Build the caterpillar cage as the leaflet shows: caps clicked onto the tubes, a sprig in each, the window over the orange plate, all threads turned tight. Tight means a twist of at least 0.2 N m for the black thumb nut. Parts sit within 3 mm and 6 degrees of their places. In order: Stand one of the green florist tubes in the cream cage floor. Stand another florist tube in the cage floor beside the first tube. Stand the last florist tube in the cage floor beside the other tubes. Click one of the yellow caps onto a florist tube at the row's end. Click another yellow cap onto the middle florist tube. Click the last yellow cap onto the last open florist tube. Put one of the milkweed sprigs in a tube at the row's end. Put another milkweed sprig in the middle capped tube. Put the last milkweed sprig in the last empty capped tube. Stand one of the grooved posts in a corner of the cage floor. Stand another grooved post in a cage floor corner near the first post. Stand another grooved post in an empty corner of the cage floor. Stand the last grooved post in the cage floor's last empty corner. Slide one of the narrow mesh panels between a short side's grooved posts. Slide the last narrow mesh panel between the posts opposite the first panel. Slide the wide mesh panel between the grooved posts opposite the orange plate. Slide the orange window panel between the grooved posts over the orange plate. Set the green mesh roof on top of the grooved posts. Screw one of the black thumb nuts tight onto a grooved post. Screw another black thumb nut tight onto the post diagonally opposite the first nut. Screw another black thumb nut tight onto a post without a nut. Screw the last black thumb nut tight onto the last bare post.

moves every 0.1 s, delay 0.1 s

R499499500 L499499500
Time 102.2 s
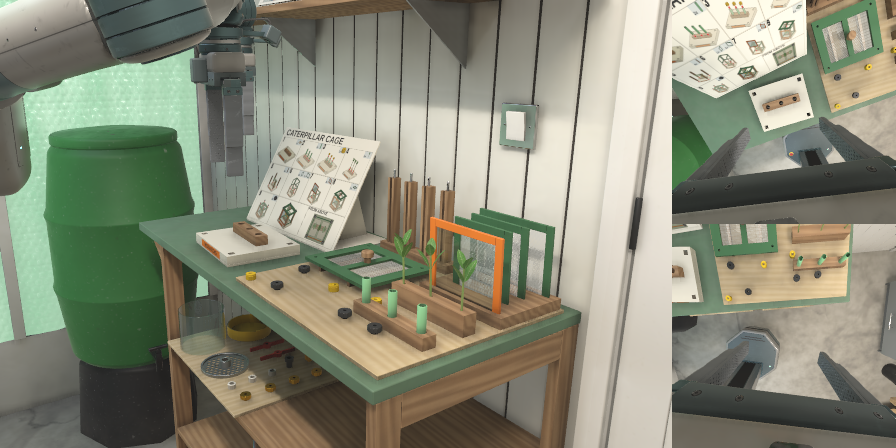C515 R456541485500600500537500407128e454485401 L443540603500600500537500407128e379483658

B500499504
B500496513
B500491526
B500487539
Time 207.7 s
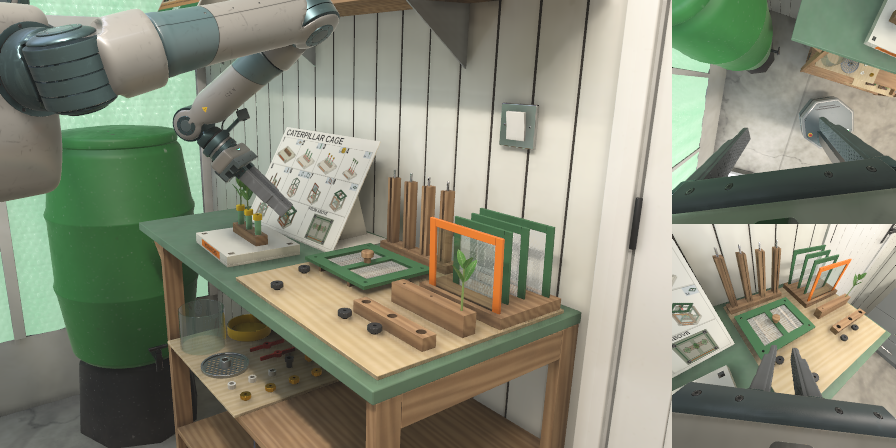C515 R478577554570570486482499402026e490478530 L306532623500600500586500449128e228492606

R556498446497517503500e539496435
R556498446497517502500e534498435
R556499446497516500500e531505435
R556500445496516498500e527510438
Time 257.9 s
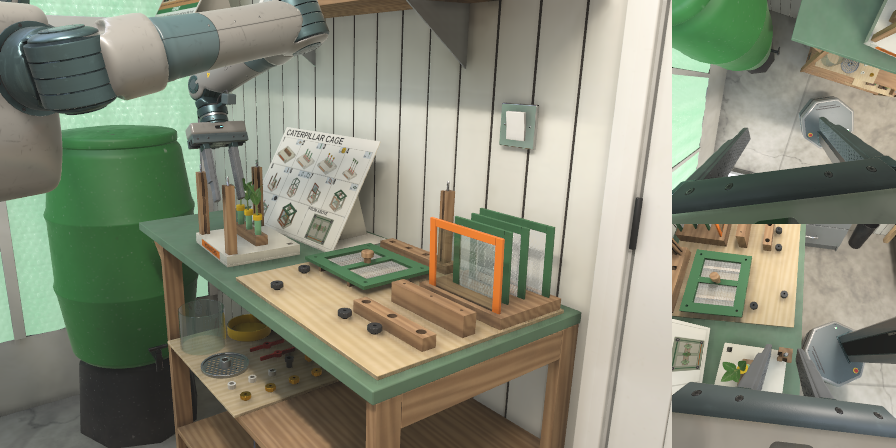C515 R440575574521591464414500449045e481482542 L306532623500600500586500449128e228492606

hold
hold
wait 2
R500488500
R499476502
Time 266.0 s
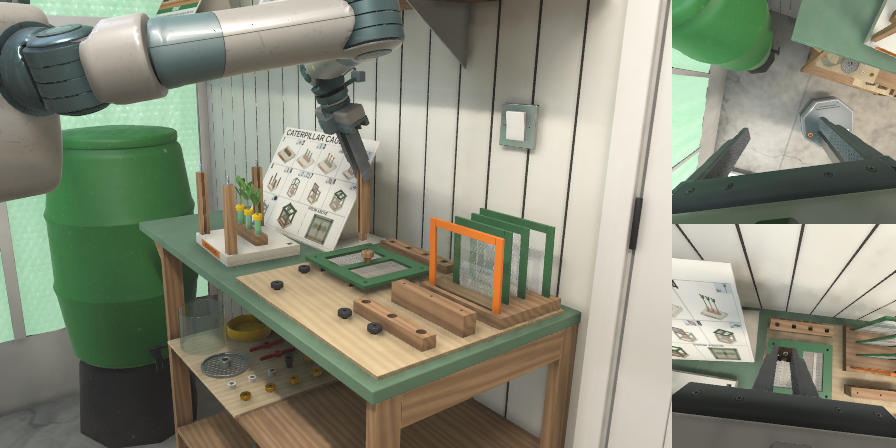C515 R510563582536591523553500415021e510484486 L306532623500600500586500449128e228492606

R431502524500501500500e486493553
R432501524e483493555
R435500523500501501500
R440499521500501501500
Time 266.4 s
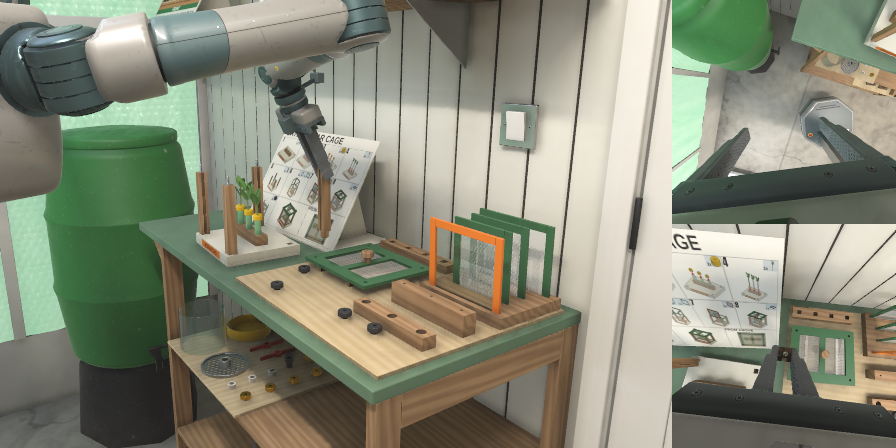C515 R488564590536590522552500415021e505481503 L306532623500600500586500449128e228492606

R451500517
R462504512500501500500
R476511508
R485515504
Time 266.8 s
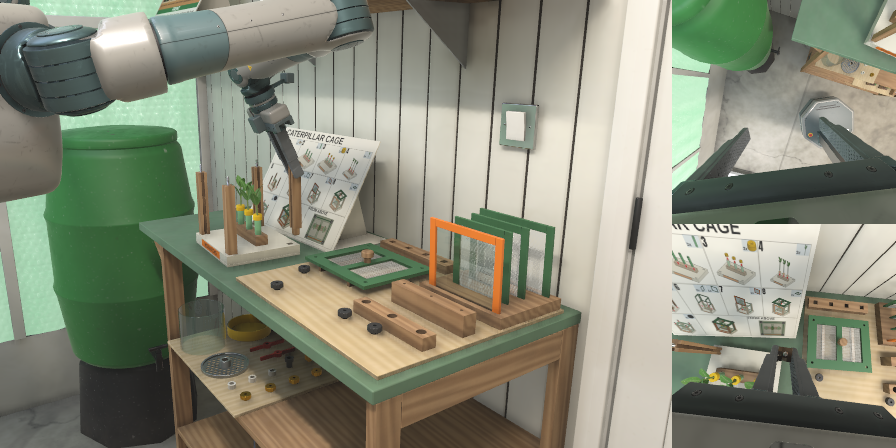C515 R474565595537591521551499414021e500481515 L306532623500600500586500449128e228492606

R493513502
hold
hold
hold
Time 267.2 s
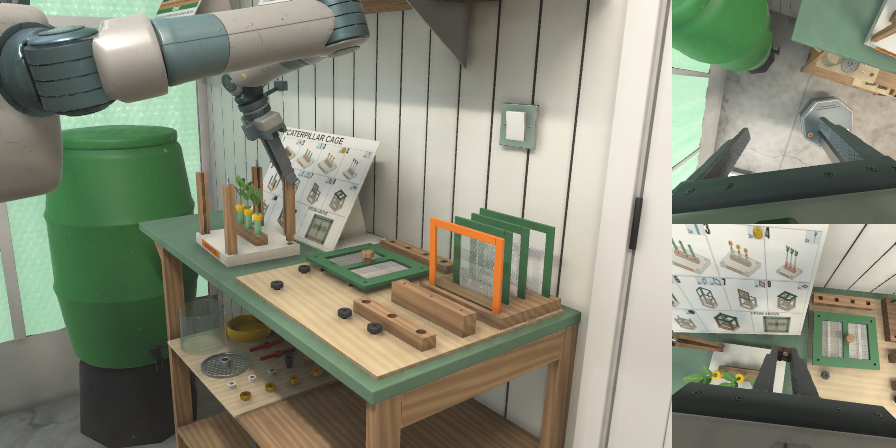C515 R472568596536591521551500414021e499483518 L306532623500600500586500449128e228492606

hold
hold
hold
R502499498
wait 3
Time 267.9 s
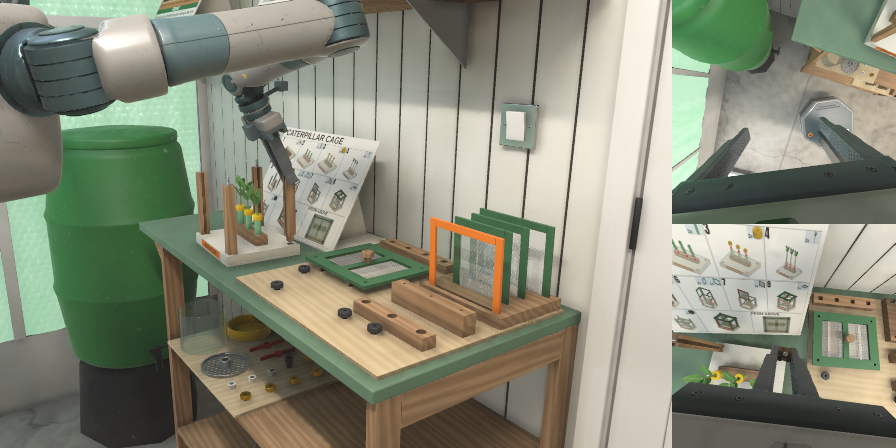C515 R472568596536591521551500414021e499483517 L306532623500600500586500449128e228492606

hold
R500500498
R500502498
R500504498
R500506498
R500507499
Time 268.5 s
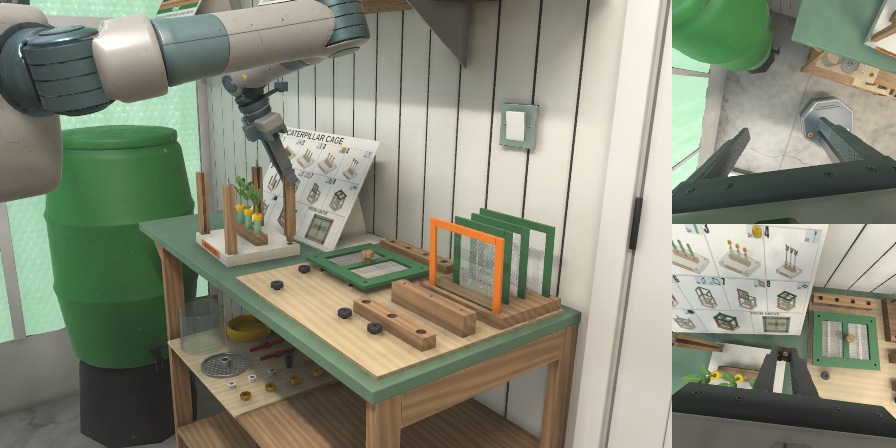C515 R472569595537591521551500414021e499484517 L306532623500600500586500449128e228492606

R500507499
R500507499
R500507498
R500507498
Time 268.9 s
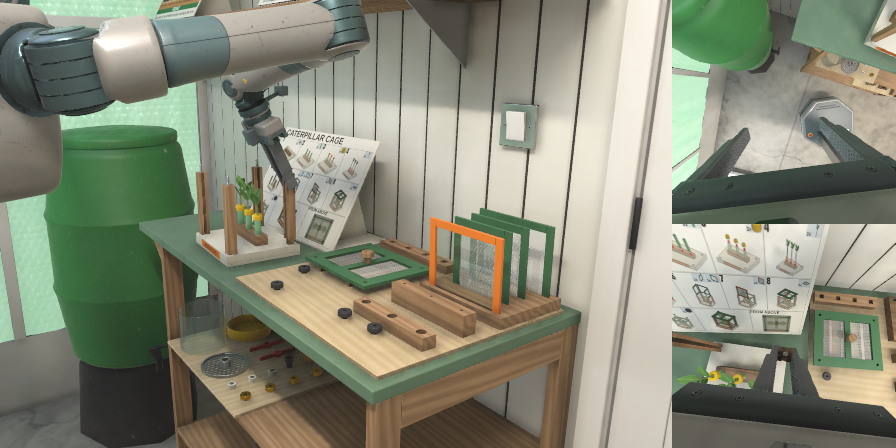C515 R472572596536591521551500414021e499486518 L306532623500600500586500449128e228492606

R500507498
R500506498
hold
hold
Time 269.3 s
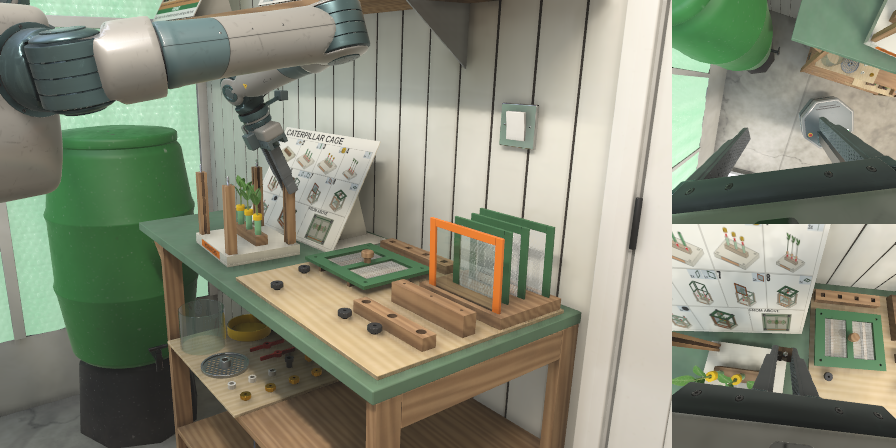C515 R472574595536591522551500414021e499487518 L306532623500600500586500449128e228492606

R501500499
hold
hold
R500499498500500500524
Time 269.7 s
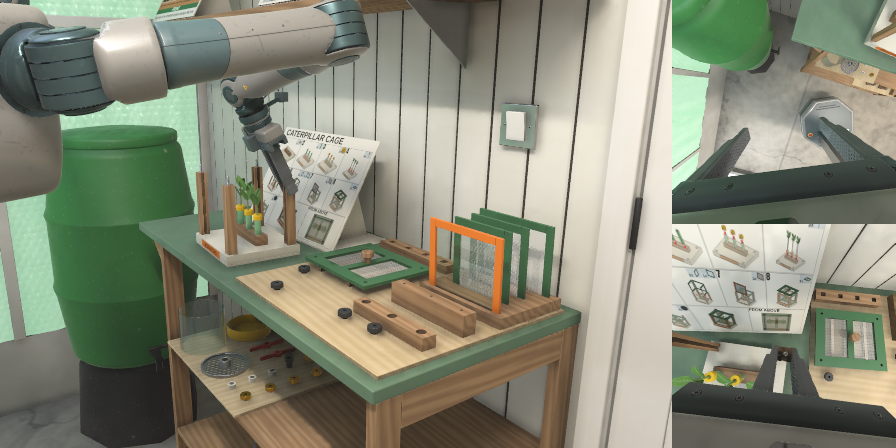C515 R472575596536591521551500414021e499487518 L306532623500600500586500449128e228492606

hold
hold
hold
hold
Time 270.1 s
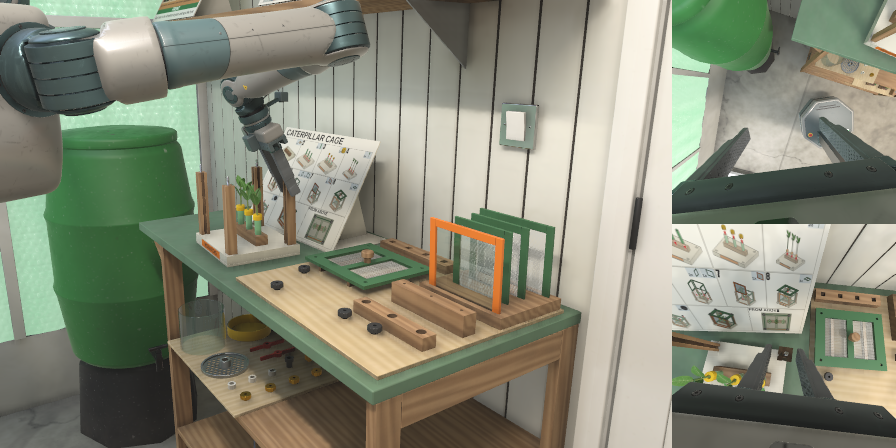C515 R472575595536591521551500414045e499487518 L306532623500600500586500449128e228492606

hold
R499489498e498491501
R497477497
R496464495501501501500
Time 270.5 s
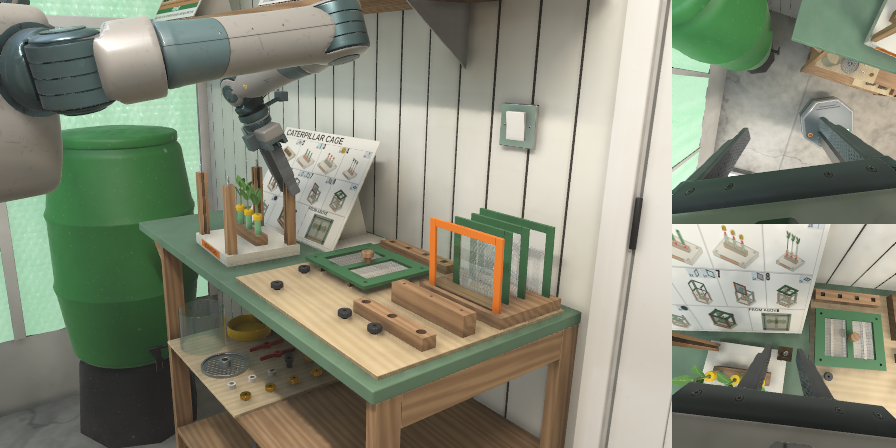C515 R472572595537591521551500414045e499485518 L306532623500600500586500449128e228492606

R497458493
R504460488502505503500
R512465483503508505500
R526475474505513508500
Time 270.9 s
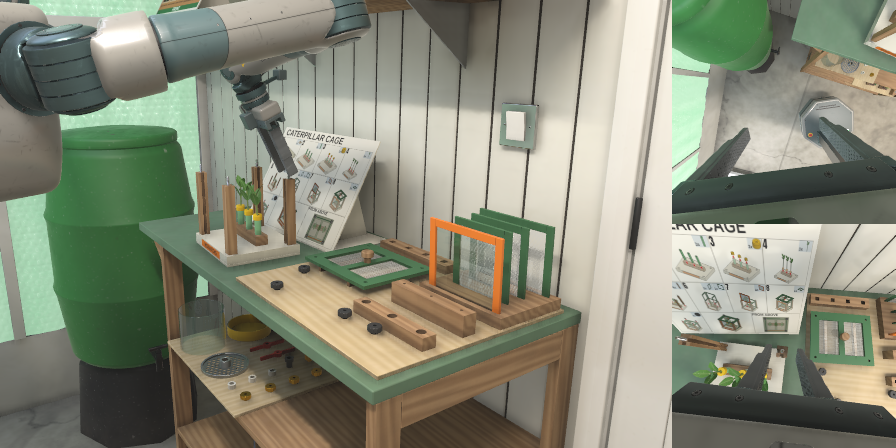C515 R472560593535591522548503412045e501479513 L306532623500600500586500449128e228492605

R538483466506518510481
R548491459506521511500e522507437
R552496455506523511500e520510434
R554500454505523510500e516511436
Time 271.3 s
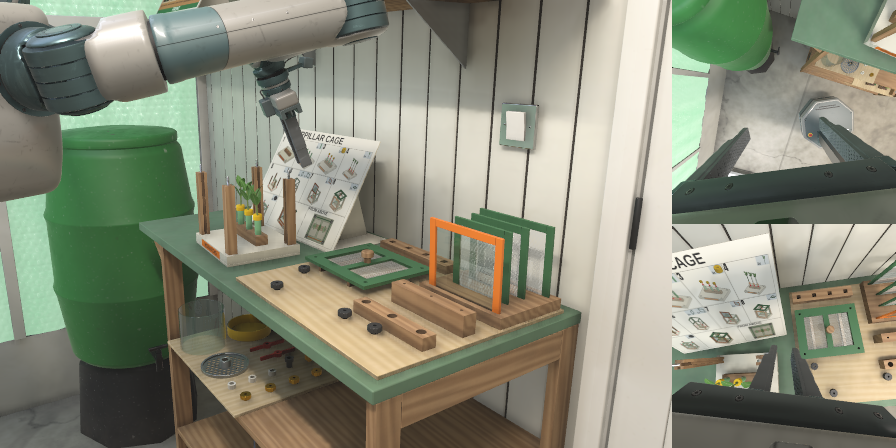C515 R486555581529593521527513405026e508480493 L306532623500600500586500449128e228492606

R554502453504523509500
R555504453502523509500
R555505453501522509500
R555506453501522508500
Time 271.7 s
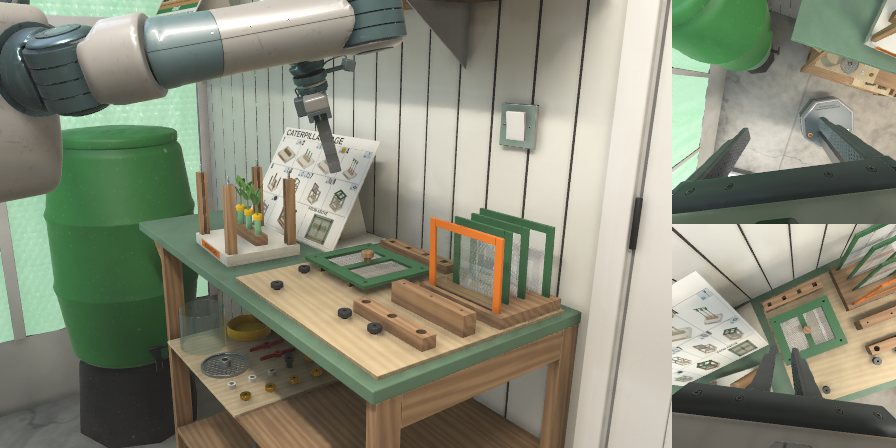C515 R504557567524596518501518402026e512485473 L306532623500600500586500449128e228492606

R555506453501523508500
R554506453501523508500e500513457
R554506453500523508500e498509461
R554506453500523507500
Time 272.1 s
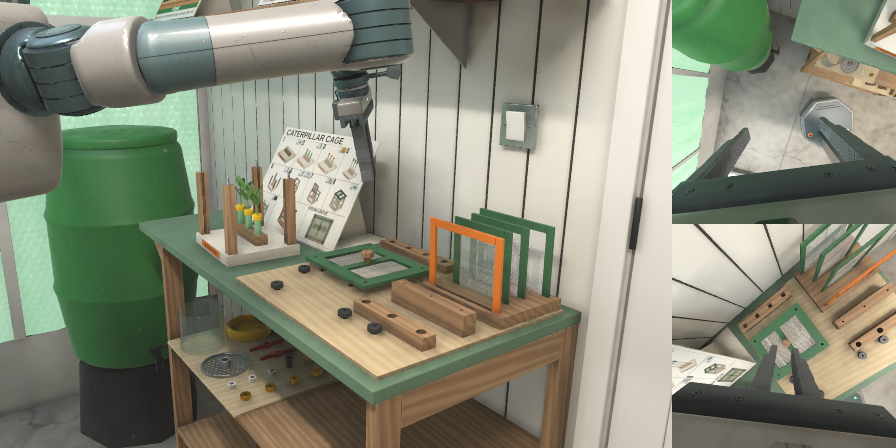C515 R521559552518597513474518405026e512489458 L306531623500600500586500449128e228492606

R554506453500524507500
R554505454500524507500
R554505454499524507500
R554504454499524507500
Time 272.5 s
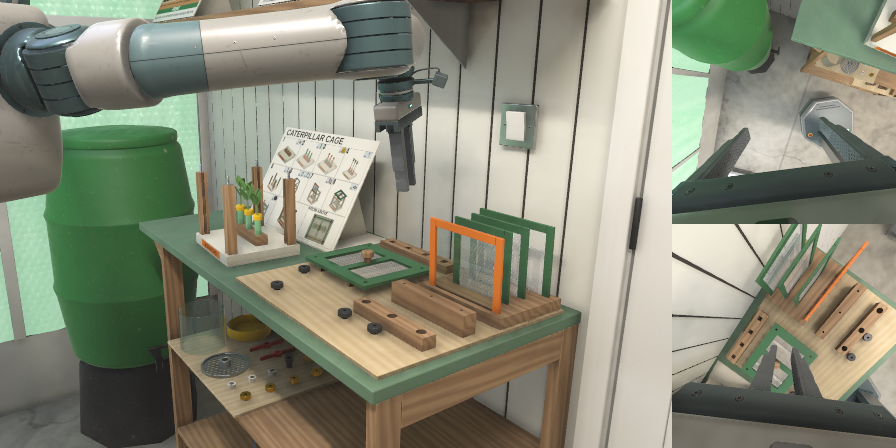C515 R539561537513599509449514415026e511493448 L306532623500600500586500449128e228492606

R554503453498524507500
R552502455498523506500e499500496
R549502457498522506500
R542503464498519504500
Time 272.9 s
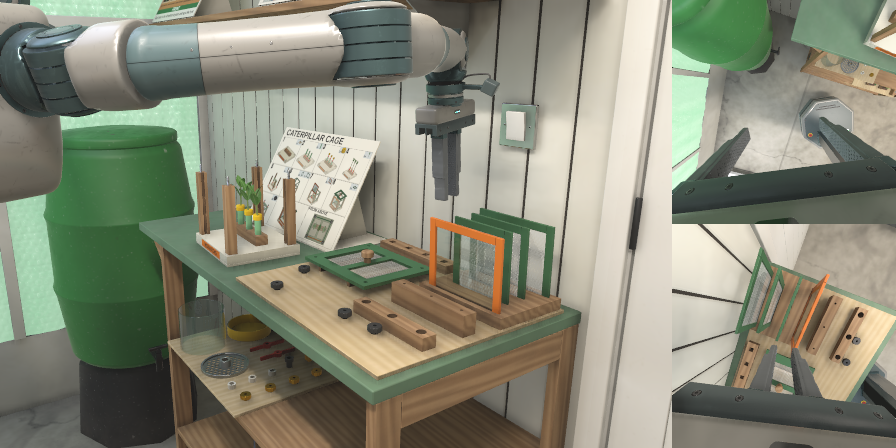C515 R557562523506600505428507431026e510494445 L307532622500600500586500449128e228492606

R534505471499515503500
R524510479499511502500
R516513485499507501500
R509511491499504500500
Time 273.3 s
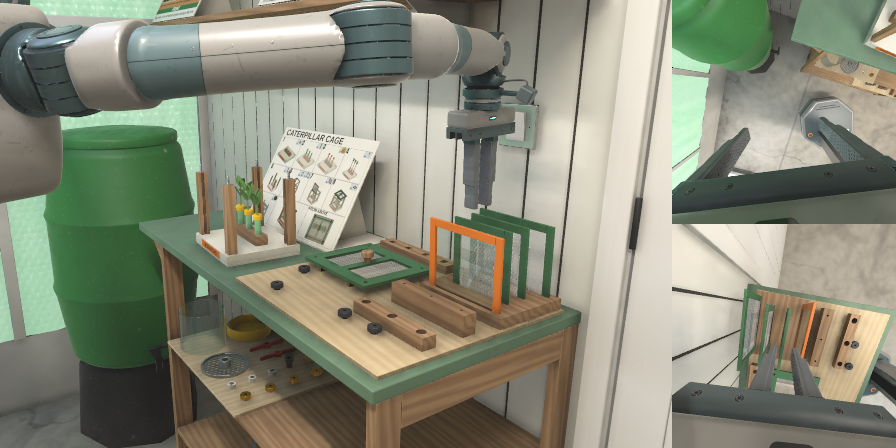C515 R566565515503600503418504443026e511495447 L307531622500600500586500449128e228492606

hold
hold
hold
hold
hold
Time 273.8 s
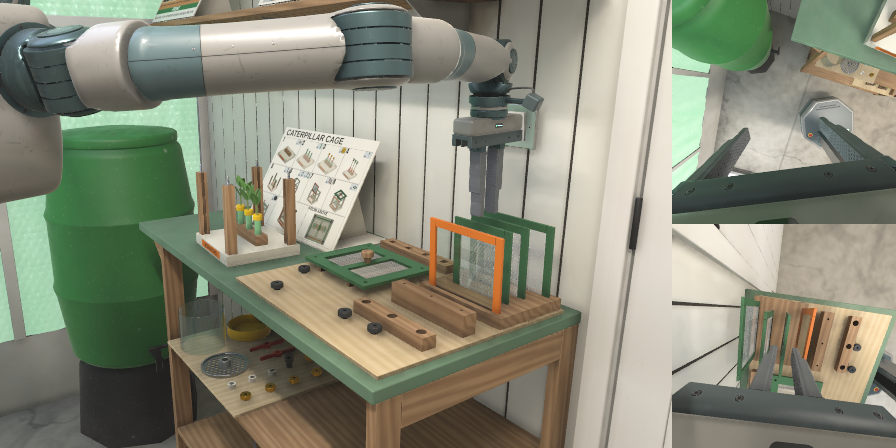C515 R568567514503600502417504444026e511495447 L307531622500600500586500449128e228492606

hold
R498498501
hold
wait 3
R498507499
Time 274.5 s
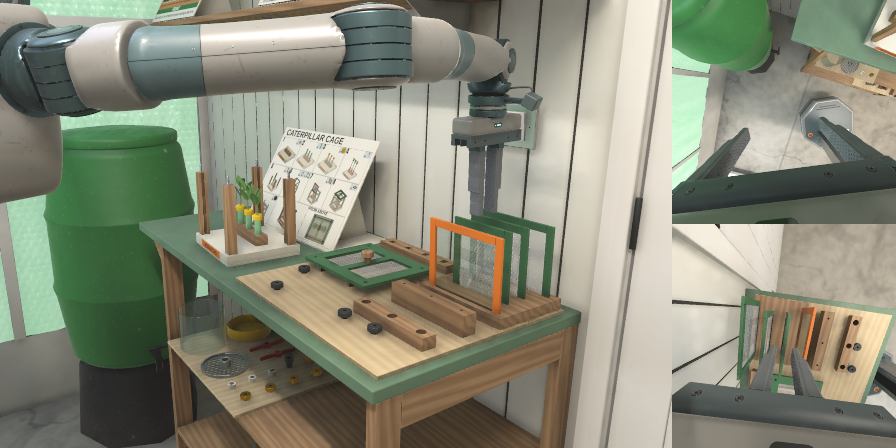C515 R567567514503600502417504444026e511495447 L307532623500600500586500449128e228492606

R498516499
R499522499
R499522499
R500515500
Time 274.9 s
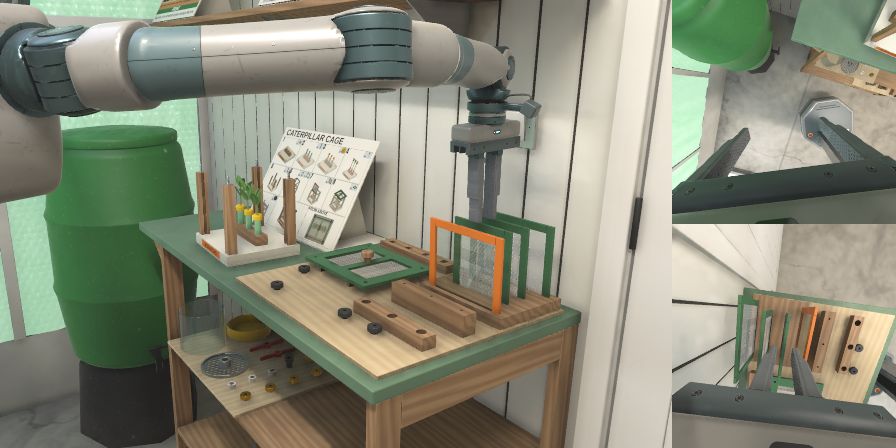C515 R567572514503600502417504444026e511497447 L306532622500600500586500449128e228492606

hold
hold
R498499499500500500474
hold
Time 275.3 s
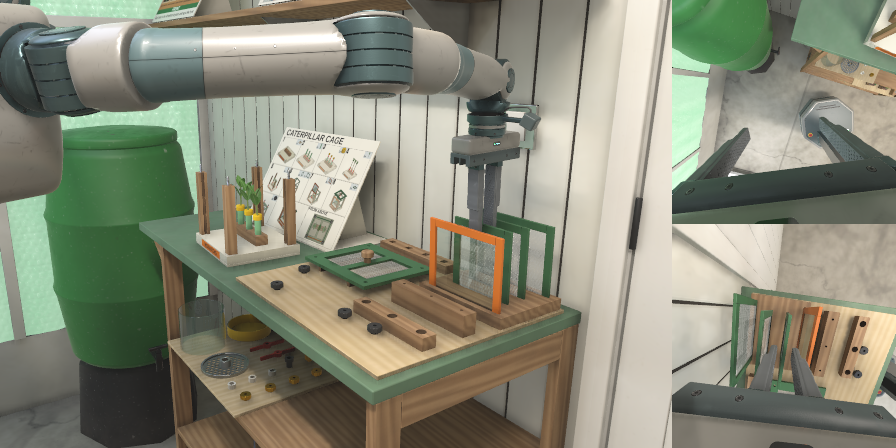C515 R567575514503600502417504444026e511497448 L307531623500600500586500449128e228492606

hold
R499499499
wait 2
R499491499
R499483499
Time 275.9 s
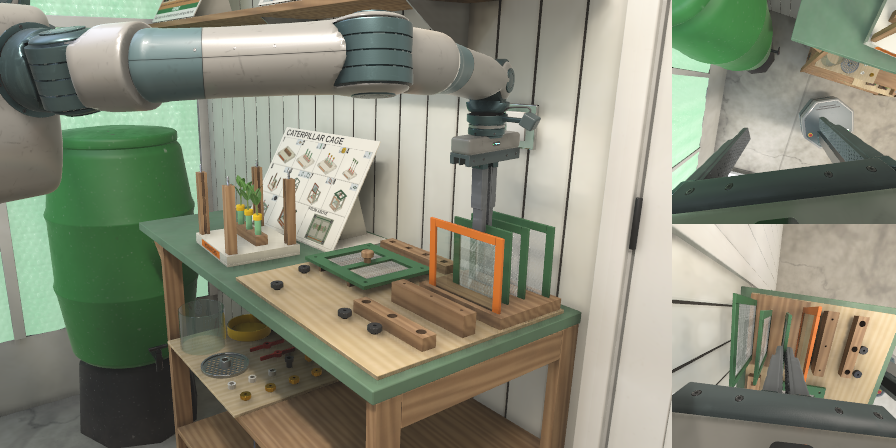C515 R567575514503600502417504444005e511497447 L306532623500600500586500449128e228492606

R498475499
R497471499
R492470502500499499500
R486470506501496497500
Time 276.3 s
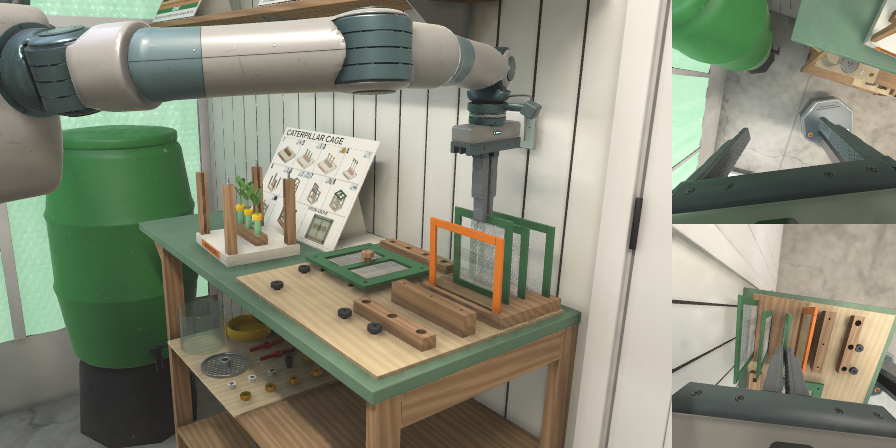C515 R567568514503600502417504444005e511496446 L307531622500600500586500449128e228492606

R475473515501492494500
R463477522502488492500e497494488
R452481530501484491500e497495490
R445483535501482491500e499493498
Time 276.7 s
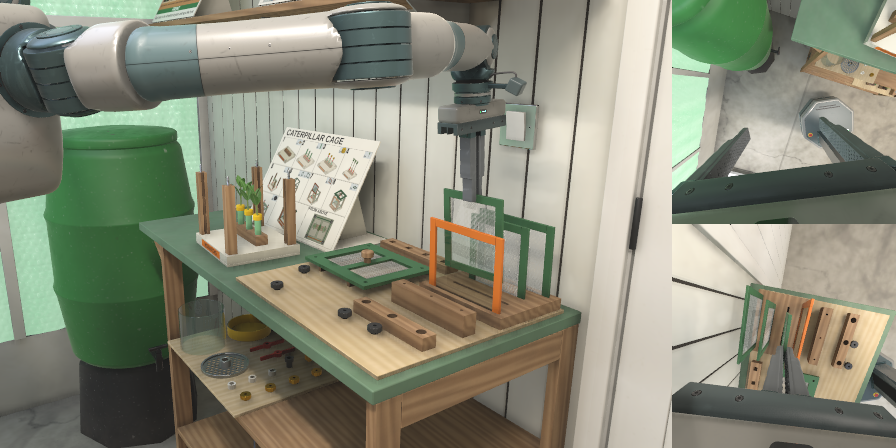C515 R559560519510599504423510437005e510494442 L307531622500600500586500449128e228492606

R442484537500482492500
R441483539498482492500
R442482539497482494500
R442479540496482495500
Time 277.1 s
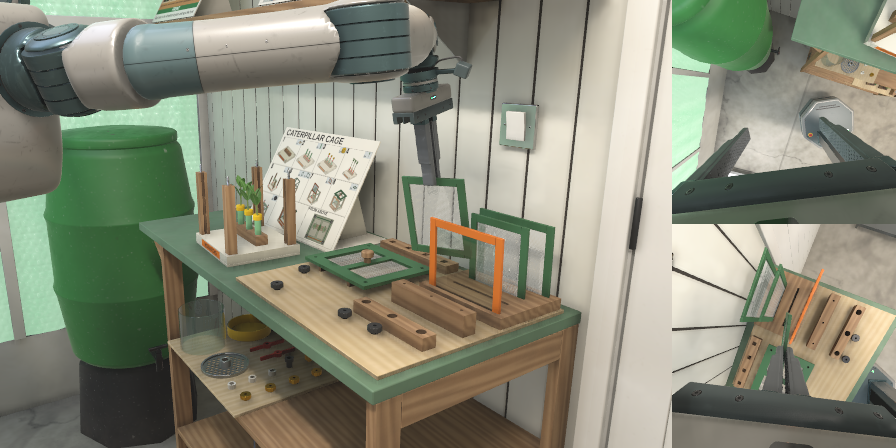C515 R541554531519598506439517423005e510492445 L306532622500600500586500449128e228492606

R443477540495482497500e504478540
R444475540494483497500
R445474540493483498500
R445473540493484499500
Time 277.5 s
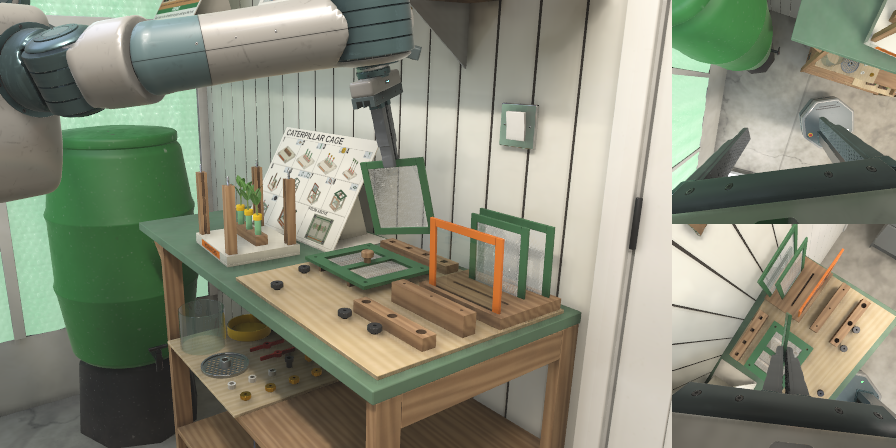C515 R523547544522597505456514411005e511484458 L306532623500600500586500449128e228492606

R445473540493484500500
R445472540493484501500e493472559
R445473540493484502500e490472559
R446473541494484502500e486472560
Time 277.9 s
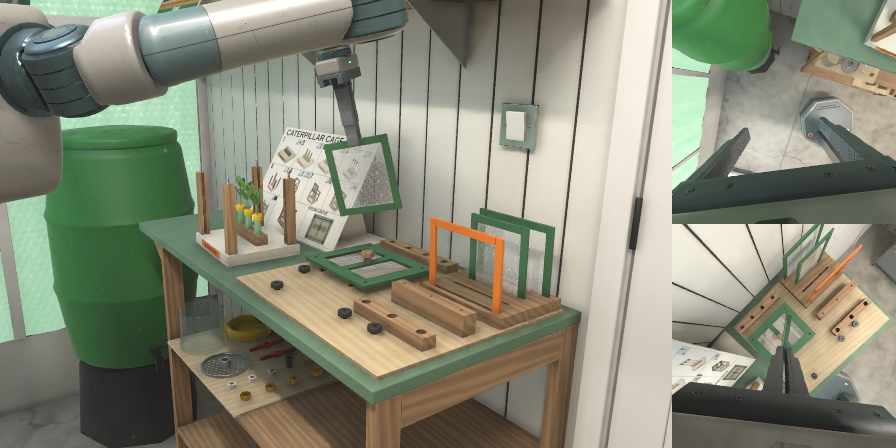C515 R505539558522597501473507404005e509476477 L306532623500600500586500449128e228492606

R446474542494485502500e484476560
R446475543495484502500e480477561
R445477543495484503500e478479560
R445478543496484503500e475481559
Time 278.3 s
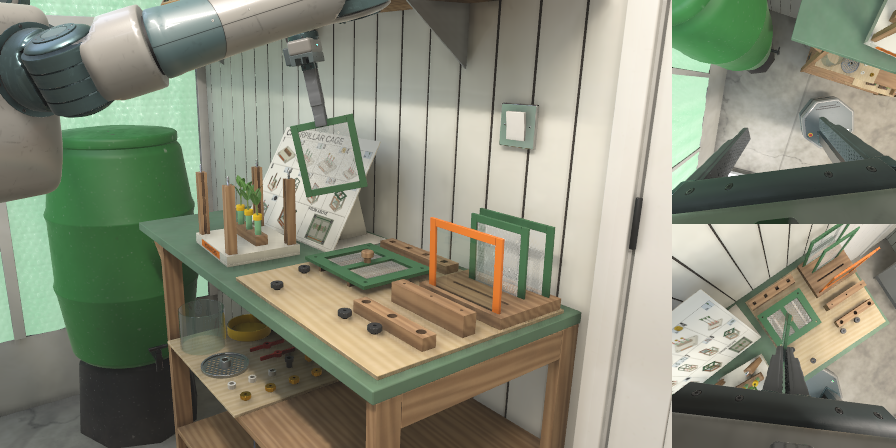C515 R488531572520598498490500400005e503468496 L306532623500600500586500449128e228492606

R445479544497484504500e472484559
R445481545497484504500e470486557
R446482546498484504500
R446483546498484504500
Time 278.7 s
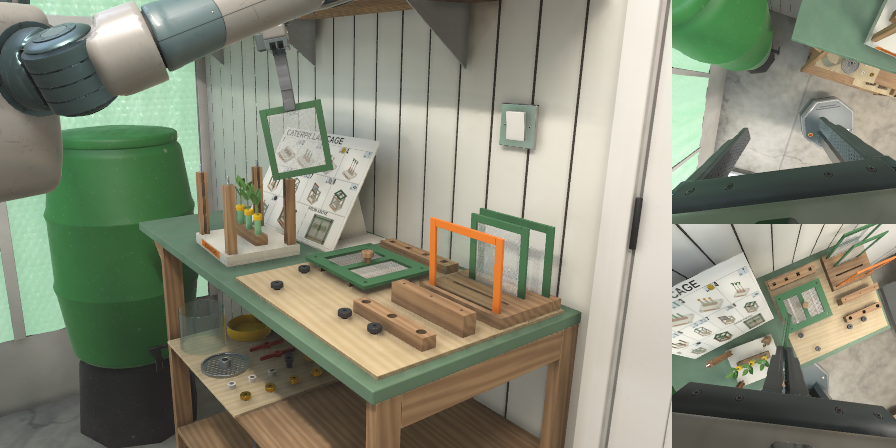C515 R470524586517598496508495400005e494462514 L306532623500600500586500449128e228492606

R446485547499483504500
R446486547500483505500
R446488548501483505500
R448489549502484505500e459500547
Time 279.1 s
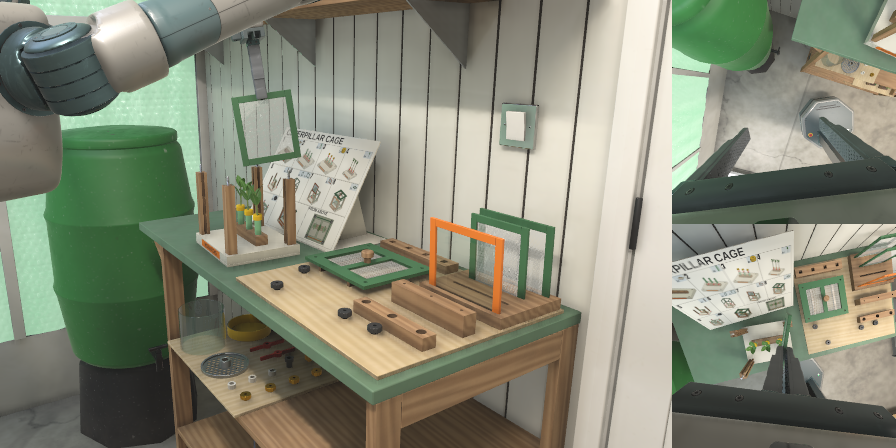C515 R452520602513599497527494404005e482461531 L306532623500600500586500449128e228492606

R451492547502484505500e460501542
R456496543502485505500
R462501537502487505500
R469506530503490504500
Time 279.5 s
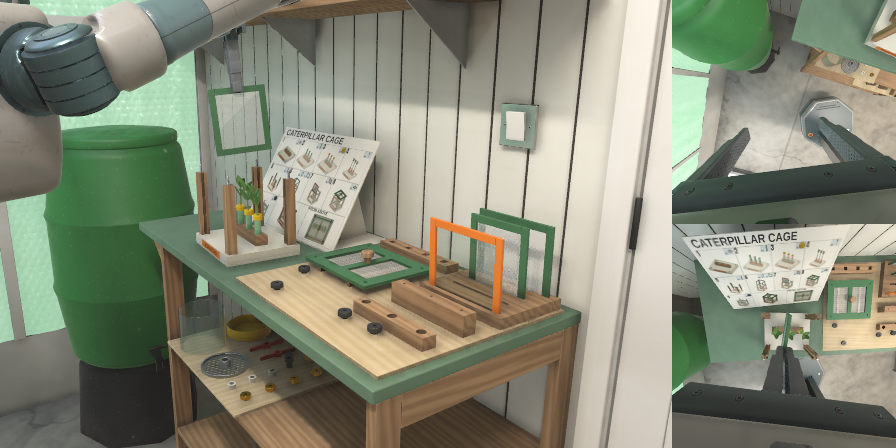C515 R436517618507600500543496410005e470461544 L306532623500600500586500449128e228492606

R479512521503493503500
R487516512
R494513505
R498508501501499500500
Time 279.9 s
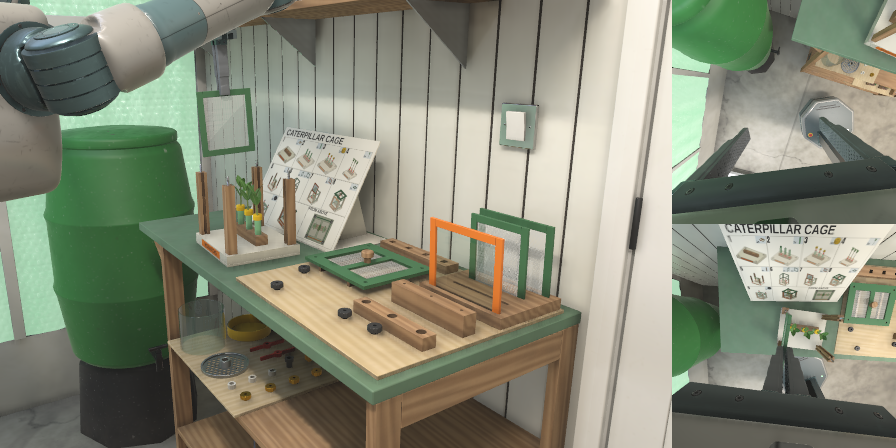C515 R429521625504600502550500414005e467465548 L306532623500600500586500449128e228492606

hold
hold
R500499498
hold
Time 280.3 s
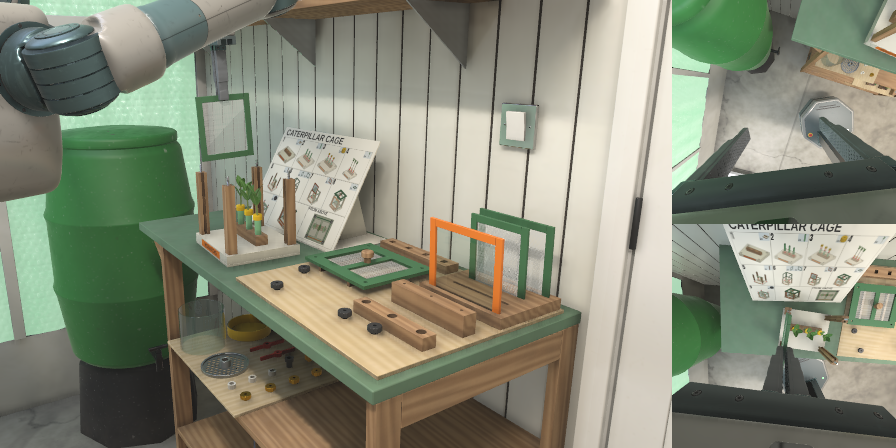C515 R429523625504600503551500414005e467465548 L306532623500600500586500449128e228492606

hold
hold
R501499497
R502499496
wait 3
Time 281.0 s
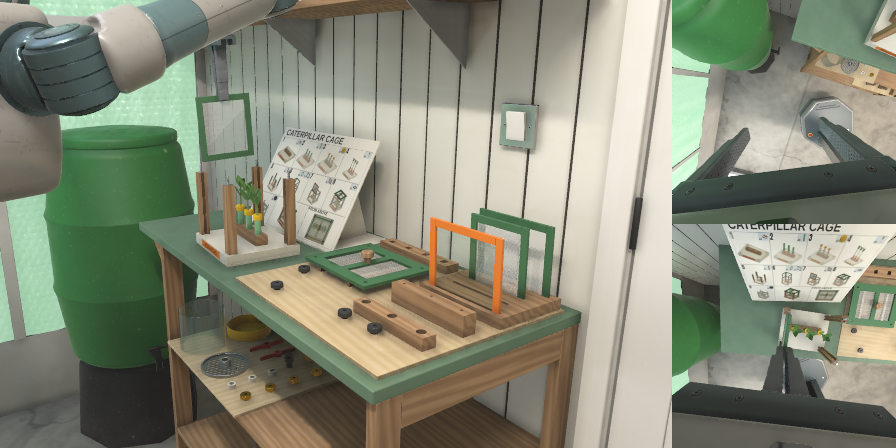C515 R429523625504600503551500414005e467465548 L306532623500600500586500449128e228492606

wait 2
R500501498
R500503498
R500505498
R501506498
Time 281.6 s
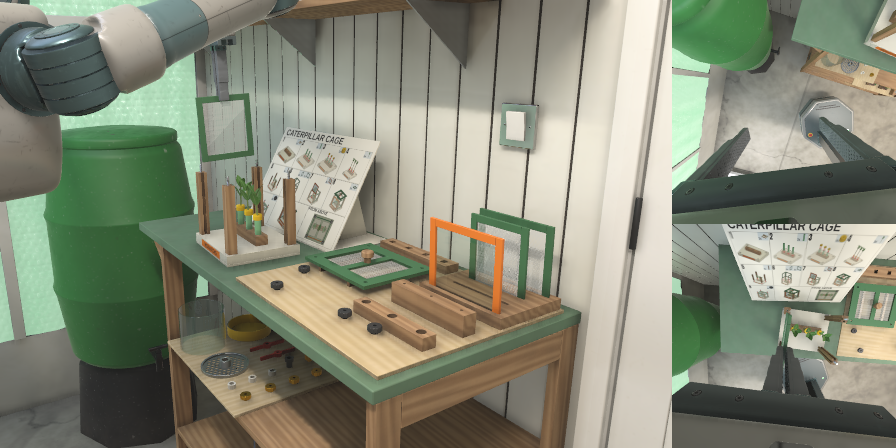C515 R429524625504600503551500414005e467466548 L306532623500600500586500449128e228492606

R501506498
R501507498
R500507499
R501507499
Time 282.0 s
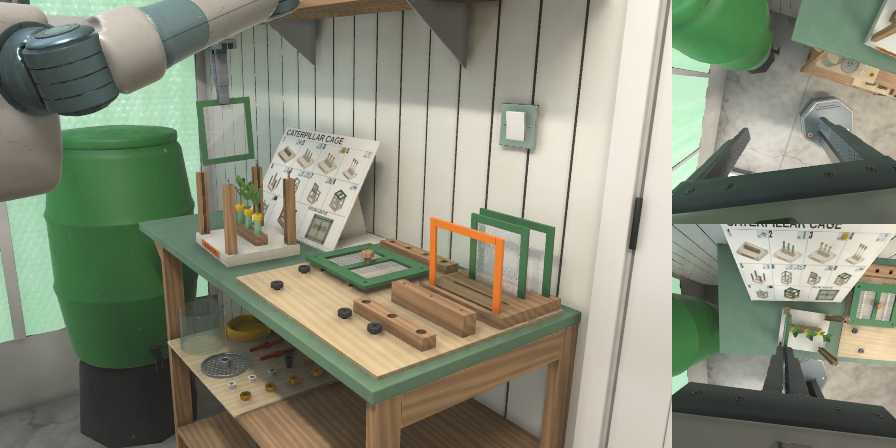C515 R429526625504600503551500414005e468467548 L306532623500600500586500449128e228492606

R501506499
R501506499
R501506499
R500506498
